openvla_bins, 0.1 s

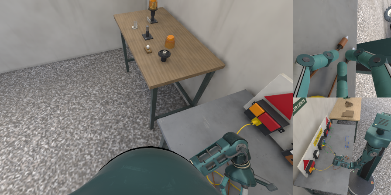R 333 410 508, -24 97 -3, -91 -24 -35, 15, tips 0 -16 153, 13 8 152, -14 8 153. Base. Camera 700, 0 -58 -81

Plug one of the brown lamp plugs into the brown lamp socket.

127 133 128 128 127 127 26 128 128 128 128 128 128 128 128 128 128 128 128
